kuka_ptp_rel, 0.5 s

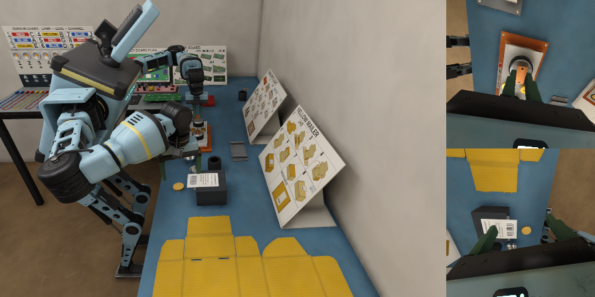R joints 118 79 -77 121 -83 102 -63, 398 -394 167, -1 -1 -100, -96 -27 1, 102. L joints 126 42 -99 118 -86 85 -16, 440 167 103, 1 0 -100, 100 -1 1, 19. Torso joints 400. Base. Camera 485 -1066 700, 6 83 -55, 100 -7 1

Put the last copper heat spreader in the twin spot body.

L: PTP_REL {A1 -1.49, A2 -0.11, A3 -0.76, A4 -0.02, A5 -1.79, A6 -1.07, A7 0.21}
L: GRIP(0.0)
